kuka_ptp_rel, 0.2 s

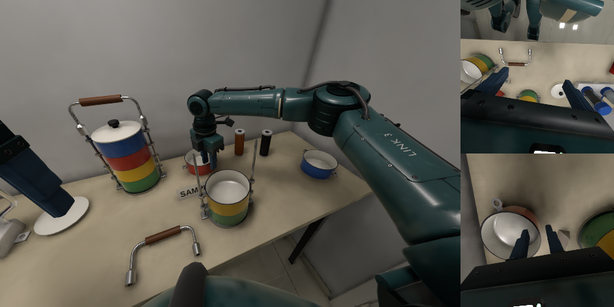R joints 101 11 -103 72 103 -83 -65, 524 -26 47, 0 -1 -100, -83 -56 0, 34. L joints 149 56 -99 127 -39 102 -106, 241 198 263, 0 0 -100, 0 100 0, 110. Torso joints 258. Base. Camera 114 -17 399, 78 -16 -61, -20 -98 0

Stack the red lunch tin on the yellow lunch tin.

R: PTP_REL {A1 -1.29, A2 0.04, A3 -0.41, A4 0.00, A5 -1.00, A6 1.07, A7 0.07}
R: GRIP(17.8)
